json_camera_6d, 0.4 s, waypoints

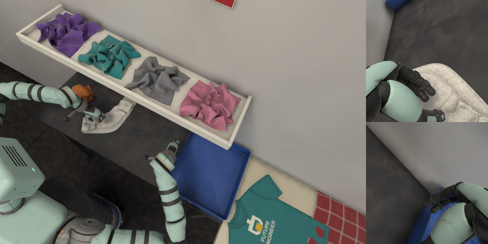R -55 137 904, -8 38 92, 46 -81 37, 68, tips 12 -1 105, 18 79 105, 3 79 105. L -437 -10 980, -27 44 85, -96 -3 -29, 23, tips 12 -22 105, 18 -57 106, 4 -57 105. Base. Camera 1776, 12 -45 -89
{"right": {"position": [-0.055, 0.137, 0.904], "rotation": [-0.883, -0.457, 0.109, 0.462, -0.807, 0.368], "gripper": 0.068, "thumb": [0.012, -0.001, 0.105], "index": [0.018, 0.079, 0.105], "middle": [0.003, 0.079, 0.105]}, "left": {"position": [-0.437, -0.010, 0.980], "rotation": [0.100, 0.895, -0.435, -0.958, -0.032, -0.286], "gripper": 0.023, "thumb": [0.012, -0.022, 0.105], "index": [0.018, -0.057, 0.106], "middle": [0.004, -0.057, 0.105]}, "base": [0.000, 0.000, 0.000]}

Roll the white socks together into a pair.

{"right": {"position": [-0.054, 0.138, 0.905], "rotation": [-0.883, -0.456, 0.110, 0.463, -0.806, 0.369], "gripper": 0.068, "thumb": [0.012, -0.001, 0.105], "index": [0.018, 0.080, 0.105], "middle": [0.003, 0.080, 0.105]}, "left": {"position": [-0.466, -0.012, 0.970], "rotation": [0.101, 0.891, -0.442, -0.994, 0.077, -0.072], "gripper": 0.032, "thumb": [0.012, -0.019, 0.105], "index": [0.018, -0.061, 0.106], "middle": [0.004, -0.061, 0.105]}, "base": [0.000, 0.000, 0.000]}
